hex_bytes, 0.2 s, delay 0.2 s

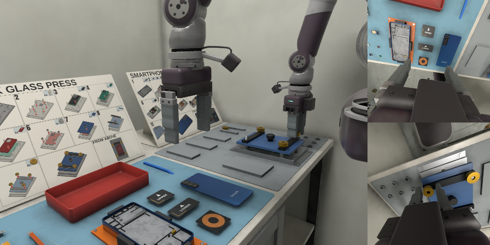R 353 258 816, -1 100 0, -76 -1 -65, 36. L 5 147 503, -1 100 1, 65 0 76, 88. Base. Camera 322, -1 25 97, 100 4 0

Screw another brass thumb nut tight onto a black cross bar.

8007FB800800800800D418018047FF8008008000F8800800800
